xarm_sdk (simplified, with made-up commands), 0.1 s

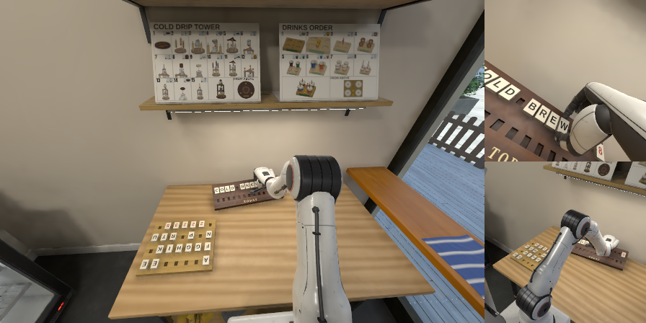R 813 2 94, 43 8 -90, 89 13 44, 18, tips 21 39 176, 22 94 177, 9 64 89, -15 61 79, -31 60 72. Base. Camera 31 150 805, 82 -6 -57, -7 -100 0
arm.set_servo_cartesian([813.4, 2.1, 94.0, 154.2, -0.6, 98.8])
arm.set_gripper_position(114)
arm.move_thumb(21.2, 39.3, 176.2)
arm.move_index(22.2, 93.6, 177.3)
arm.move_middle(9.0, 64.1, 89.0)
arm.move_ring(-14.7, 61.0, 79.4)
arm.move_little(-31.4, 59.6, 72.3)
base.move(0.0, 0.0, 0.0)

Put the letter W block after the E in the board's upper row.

arm.set_servo_cartesian([813.3, 2.2, 94.0, 154.2, -0.6, 98.8])
arm.set_gripper_position(24)
arm.move_thumb(21.2, 41.3, 175.7)
arm.move_index(22.2, 90.1, 176.8)
arm.move_middle(9.0, 63.5, 89.6)
arm.move_ring(-15.0, 61.5, 79.0)
arm.move_little(-30.7, 59.5, 72.4)
base.move(-0.1, 0.1, 0.0)
